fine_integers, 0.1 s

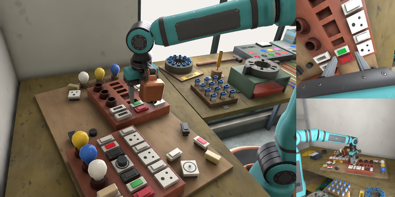R 580 -209 92, 0 0 -100, -99 -14 0, 55. Base. Camera 747 477 568, -23 -80 -56, -97 26 3
58036,-20863,9216,-23656,20621,26,5470,0,0,0

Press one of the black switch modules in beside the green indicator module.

55386,-18176,9524,-19075,24919,25,5770,-8,-20,0
